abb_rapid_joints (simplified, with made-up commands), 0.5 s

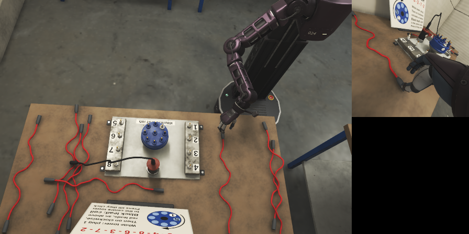R joints 19 48 -27 89 11 -70 92, 521 -398 895, 26 8 -96, 46 -89 5, 34, tips 13 16 105, 20 63 106, 5 62 105, -8 34 55, -18 32 50. Torso joints 770. Base. Camera 1046 -740 2069, -44 7 -90, -2 100 8
MoveAbsJ [18.9,48.1,-26.5,89.3,11.4,-69.6,92.4], v10, fine, tool0;
g_MoveTo 33.7;
Set_thumb [12.8,16.0,104.6];
Set_index [19.9,62.5,105.5];
Set_middle [4.9,62.1,105.0];
Set_ring [-8.0,33.9,55.4];
Set_little [-17.7,32.3,50.1];
Set_torso [770.1];
Set_base [0.0,0.0,0.0];

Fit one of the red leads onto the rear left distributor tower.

MoveAbsJ [19.1,45.3,-27.5,86.0,7.2,-69.5,95.0], v40, fine, tool0;
g_MoveTo 34.0;
Set_thumb [12.7,15.5,104.3];
Set_index [19.6,63.0,104.9];
Set_ring [-8.0,33.7,54.6];
Set_little [-17.5,32.3,50.2];
Set_base [0.0,-0.1,0.0];
